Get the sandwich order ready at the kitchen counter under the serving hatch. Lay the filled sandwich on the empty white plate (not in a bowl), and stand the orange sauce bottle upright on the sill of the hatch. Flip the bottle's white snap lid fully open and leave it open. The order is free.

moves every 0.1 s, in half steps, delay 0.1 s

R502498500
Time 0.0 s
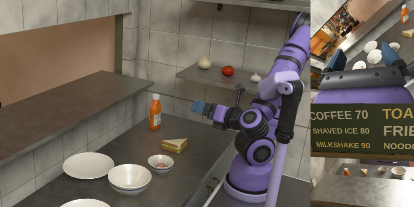C522 R545616536432507573568541561094e633552564

R489502509492502503500
R472506526481506510500
R452508548468510517500
R434512565458512523500
R425516578451516528500
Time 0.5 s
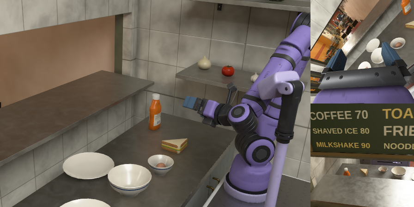C522 R537617544435513575567557548094e634552564

R423516582447520530500
R425516586447522532500
R429518586449524532500
R428520590451526532500
R434520593453528530500
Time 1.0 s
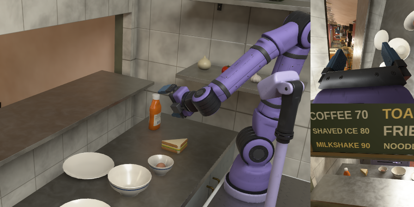C522 R516622567444533576550586500094e627551561

R436520597453532530500
R442520595455532530500
R445522600455536530500
R449524602457538531500
R453524602459540531500
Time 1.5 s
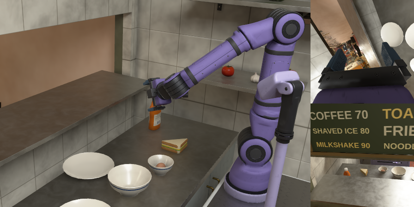C522 R499629595455551574517586451094e611549563

R461524605461542529500
R465526609461544529500
R471526608466544527500
R477528610468546525500
R483530611468548525500
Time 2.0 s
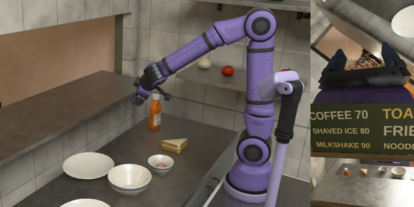C522 R489636624469566568472562427094e593549570

R487530611470552526500
R493530610472552524500
R499530608474552522500
R507530611476554520500
R511530609478554520500
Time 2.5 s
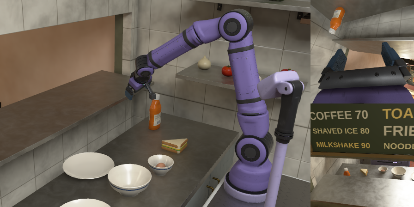C522 R486645655484579559427531439094e575554582

R515532610478558518500
R521532608481558516500
R525532608483558517500
R529532605487558515500
R533534607487562511500
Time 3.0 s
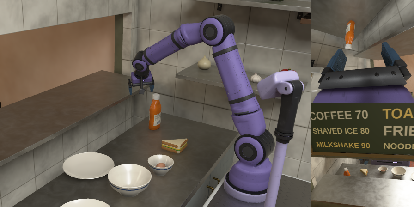C522 R491654686500588548402508484094e562562599

R535532605489560509500
R541532604491560509500
R542530598493560507500
R539528586496554506500
R534522569498544504500
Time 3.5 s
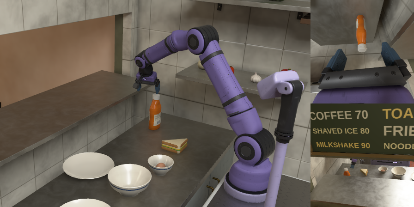C522 R501664714516593534408501540094e552575619

R524514546498530502500
R514506525500516502500
hold
hold
hold
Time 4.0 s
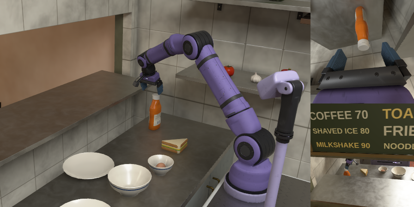C522 R506667723520593529418500557094e548583627

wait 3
R500494496
hold
hold
R502496496
hold
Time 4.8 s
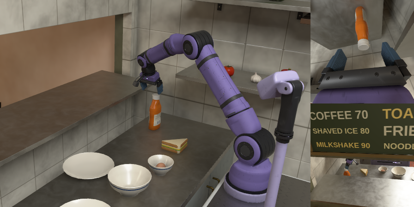C522 R506667723520593530417500556094e548583627

R502500500500500500478
R509510511
R518522524
R523534532e503522532
R525542534e503528536
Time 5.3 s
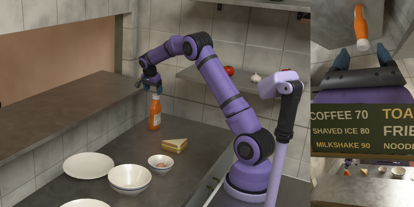C522 R508670727520593529417500557072e548584629

R522540528e499526530
R514536519e496522524
R509530511e497518518
R507524507
R506512502
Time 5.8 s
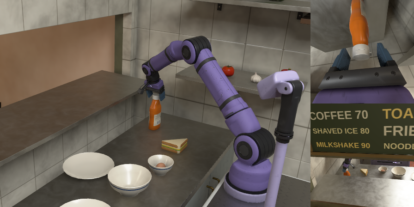C522 R512681734520593529417500556072e549590636

hold
hold
R500496498500502500460
R500496498500502500460
R500498498500500500460
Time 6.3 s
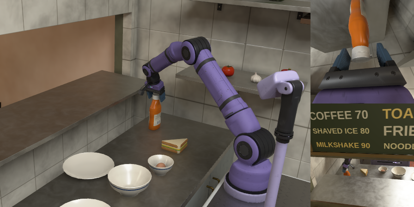C522 R512682734520593529418500557059e548591637

R502498496500500500460
R502498496500500500490
R502498498500500500490
R500498498500500500490
hold
hold
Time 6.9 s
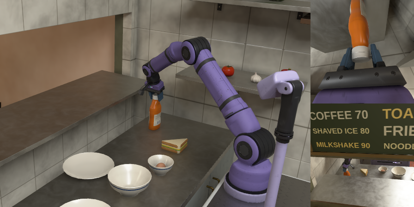C522 R512682734520593529418500557043e548591637

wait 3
R494476496500494500500
R489452493500488500500
R483420491502484500500
R477402488502480500500
R473390486500476500500
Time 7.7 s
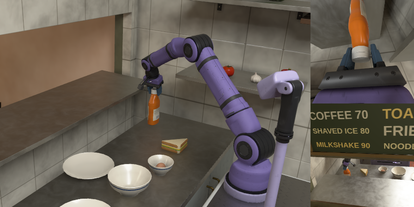C522 R509671733518593531413500549043e550588635

R475386488500472502500
R477384490500468502500
R477382490502464500500
R479384490502462500500
R477384490500460500500
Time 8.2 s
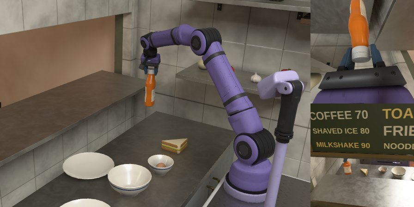C522 R502641730508593535402500521043e557579629

R467396485500458502500
R452416478502456502500
R432442468502456500500
R413464459500456500500
R402486454500458502500e475520510
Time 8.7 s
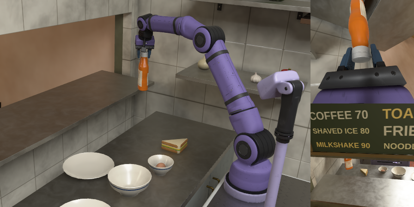C522 R489620724494593535402501480043e559576627

R400496453500460502500
R394500449500458502500
R394502447500458502500
R398500449500460502500
R400500451500460500500
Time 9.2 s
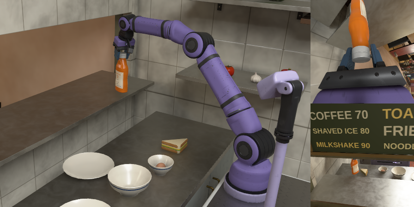C522 R460621712480593530417500444043e550583629

R406502454500462500500
R419506459500468502500
R440516469500478502500
R464526479500488500500
R483528489500494500500
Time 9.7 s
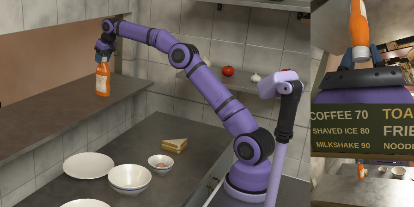C522 R438625702472593523436500423043e536596631

R495524492
R500512496
hold
hold
hold
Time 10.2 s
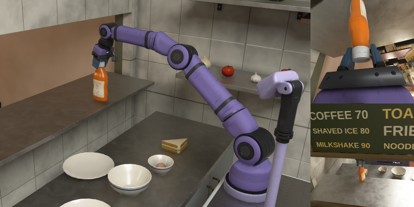C522 R436630701472593522437500422043e535597631

hold
hold
R506494499
hold
hold
R502492496
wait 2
R502498496
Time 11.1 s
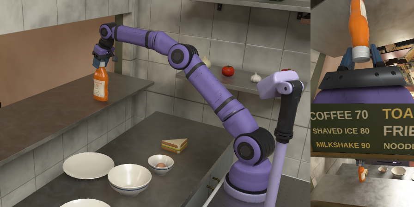C522 R437630702472593522437500422043e535597631

R502504496
R504506498
R504504498
R502504496
R502494496
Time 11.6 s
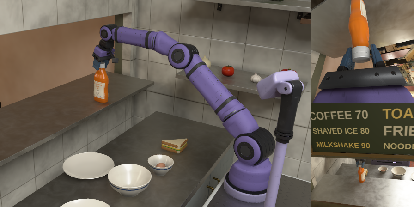C522 R437632702472593522437500422043e536596631

hold
hold
hold
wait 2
R502494496500500500525
R502498496
